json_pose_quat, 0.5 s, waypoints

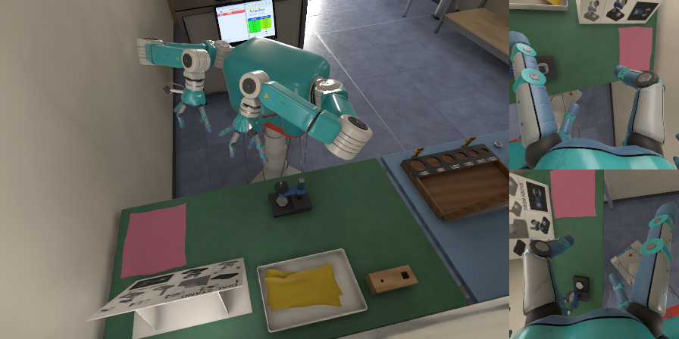R 423 -74 382, 43 0 -90, -90 0 -43, 77, tips 0 -45 123, 93 0 111, 0 45 123, -92 0 112. L 422 165 385, 43 -1 -90, 90 0 43, 76, tips 0 45 123, 95 0 110, 0 -45 123, -96 0 108. Base. Camera 771 546 980, -42 -40 -81, -62 78 -7
{"right": {"position": [0.423, -0.074, 0.382], "rotation": [0.156, -0.690, 0.689, -0.156], "gripper": 0.077, "thumb": [0.000, -0.045, 0.123], "index": [0.093, 0.000, 0.111], "middle": [0.000, 0.045, 0.123], "ring": [-0.092, 0.000, 0.112]}, "left": {"position": [0.422, 0.165, 0.385], "rotation": [0.157, 0.692, 0.689, 0.152], "gripper": 0.076, "thumb": [0.000, 0.045, 0.123], "index": [0.095, 0.000, 0.110], "middle": [0.000, -0.045, 0.123], "ring": [-0.096, 0.000, 0.108]}, "base": [0.000, 0.000, 0.000]}

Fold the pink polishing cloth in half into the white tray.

{"right": {"position": [0.425, -0.075, 0.382], "rotation": [0.155, -0.691, 0.689, -0.156], "thumb": [0.000, -0.046, 0.123], "index": [0.096, 0.000, 0.108], "ring": [-0.096, 0.000, 0.108]}, "left": {"position": [0.424, 0.164, 0.384], "rotation": [0.156, 0.692, 0.689, 0.151], "index": [0.096, 0.000, 0.109]}, "base": [0.144, -0.005, -0.179]}
